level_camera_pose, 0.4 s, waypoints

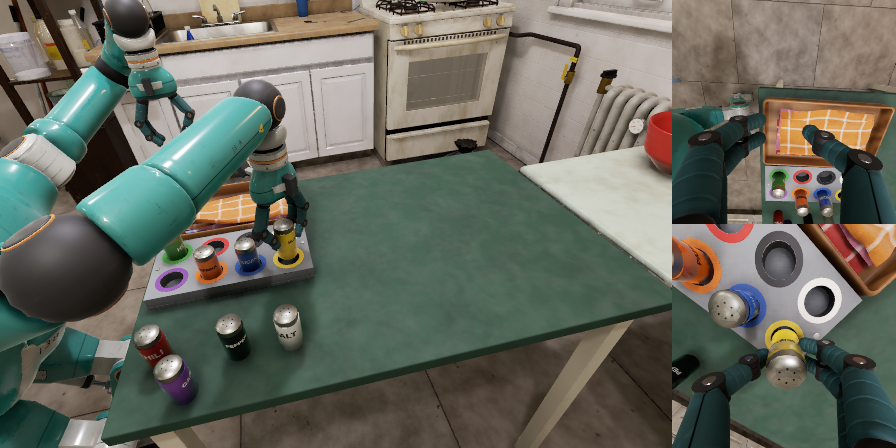R -121 396 484, -1 100 0, 56 0 83, 30, tips 0 -23 145, 12 24 146, -12 24 147. L -392 301 744, 0 100 0, 98 0 20, 40, tips 0 29 145, 12 -28 147, -12 -28 146. Base. Camera 480, -4 61 79, 100 6 0
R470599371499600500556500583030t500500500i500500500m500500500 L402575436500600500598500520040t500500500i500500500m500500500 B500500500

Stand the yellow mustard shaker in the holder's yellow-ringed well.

R469601371500600499555501583015t500512496i500492498m500489497 L402575436500600499598500520040t500501500i500499500m500500501
